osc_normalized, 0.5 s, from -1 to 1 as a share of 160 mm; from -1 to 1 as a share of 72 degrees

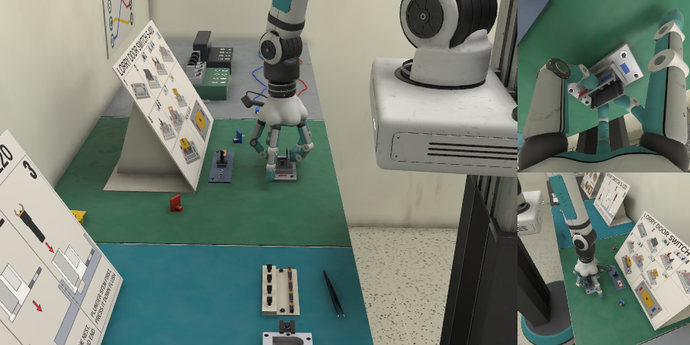R 330 -259 848, -6 2 -100, -99 -10 6, 32, tips 0 -26 132, 100 -33 140, 14 18 132, -14 19 132, -93 -31 144. Camera 233 1071 1442, 10 -90 -43, -99 -12 1

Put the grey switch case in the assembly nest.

[-0.006, 0.005, -0.020, -0.003, -0.017, 0.001, 0.59, 0.000, -0.047, 0.020, 0.000, 0.000, 0.000, -0.002, 0.042, 0.015, 0.003, 0.042, 0.016, 0.000, 0.000, 0.000]
